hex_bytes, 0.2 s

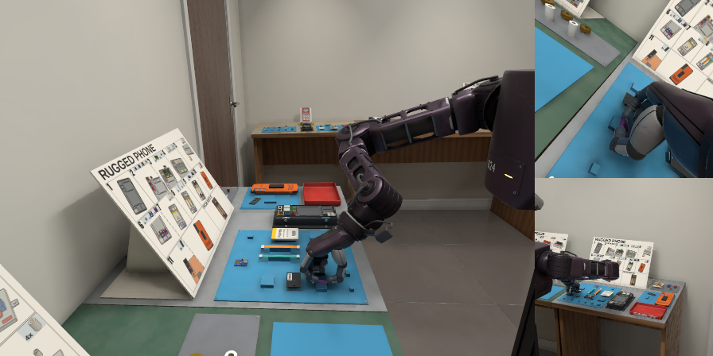R 89 400 518, -9 98 -16, -99 -7 9, 7, tips 14 24 90, 15 51 91, 6 37 59, -8 34 52, -18 34 47. Base. Camera 411, -1 32 95, 100 4 0

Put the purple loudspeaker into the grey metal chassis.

7FF80E7FF7F56917D7F848008008008007EF802800800800800800800800800800800800800
